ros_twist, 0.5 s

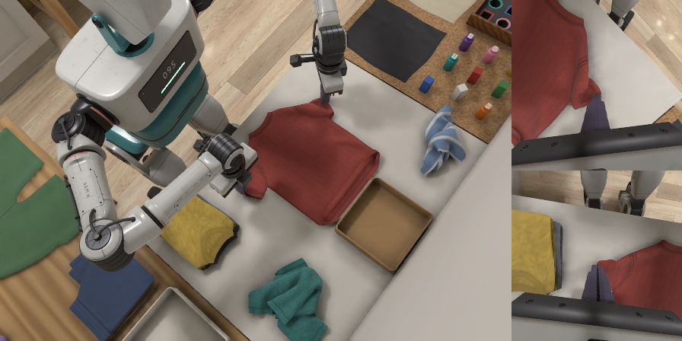R 390 -114 17, 0 0 -100, 14 99 0, 2. L 455 239 15, 0 0 -100, -67 74 0, 0. Base. Camera 692 -330 1065, -26 25 -93, 85 52 -10

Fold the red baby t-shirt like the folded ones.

right_twist: {linear: {x: 0.003, y: -0.001, z: 0.001}, angular: {x: 0.00, y: 0.00, z: 0.00}}
right_gripper: {position: 0.001}
left_twist: {linear: {x: 0.019, y: 0.014, z: 0.000}, angular: {x: 0.00, y: 0.00, z: -0.60}}
left_gripper: {position: 0.000}
cmd_vel: {linear: {x: 0.000, y: 0.000}, angular: {z: 0.000}}
